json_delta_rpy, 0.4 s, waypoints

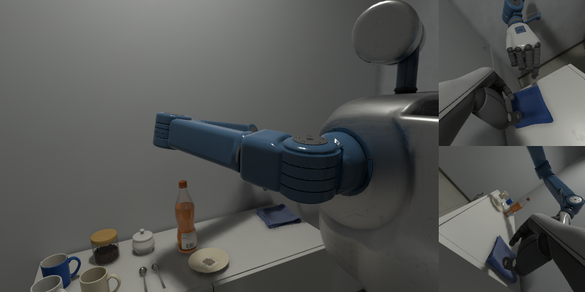R 590 -185 118, 34 33 -88, 1 94 35, 20, tips 21 38 177, 22 96 178, 9 61 105, -14 57 94, -31 55 85. L 691 -71 173, -5 8 -100, -7 99 8, 20, tips 21 -37 176, 22 -96 178, 9 -62 105, -14 -58 93, -30 -56 85. Camera -350 626 636, 90 -39 -21, -40 -91 -5

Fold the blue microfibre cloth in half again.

{"right": {"position": {"x": -48.0, "y": -18.5, "z": 33.1}, "rotation": {"roll": -4.1, "pitch": 0.3, "yaw": -0.2}, "thumb": {"thumb_x": 0.2, "thumb_y": -0.3, "thumb_z": 0.1}, "index": {"index_x": 0.2, "index_y": -0.9, "index_z": -0.1}, "middle": {"middle_x": -0.2, "middle_y": 0.2, "middle_z": -0.2}, "ring": {"ring_x": -0.1, "ring_y": 0.0, "ring_z": 0.1}, "little": {"little_x": 0.3, "little_y": 0.0, "little_z": -0.5}}, "left": {"position": {"x": -86.1, "y": 59.5, "z": 21.1}, "rotation": {"roll": -1.9, "pitch": -1.1, "yaw": 13.9}, "thumb": {"thumb_x": 0.2, "thumb_y": 0.3, "thumb_z": -0.1}, "index": {"index_x": -0.1, "index_y": -0.2, "index_z": -0.2}, "middle": {"middle_x": -0.3, "middle_y": -0.1, "middle_z": 0.2}, "ring": {"ring_x": -0.1, "ring_y": -0.1, "ring_z": 0.0}, "little": {"little_x": 0.4, "little_y": 0.0, "little_z": 0.0}}}
